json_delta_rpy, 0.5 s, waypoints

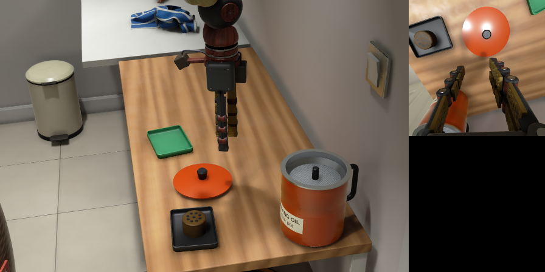R 570 338 149, 1 -1 -100, 0 100 -1, 46. Camera 706 -733 816, -14 84 -53, 99 14 -4

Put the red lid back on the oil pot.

{"arm": {"position": {"x": -52.8, "y": 28.4, "z": -77.9}, "rotation": {"roll": 0.2, "pitch": 0.3, "yaw": 0.1}}}
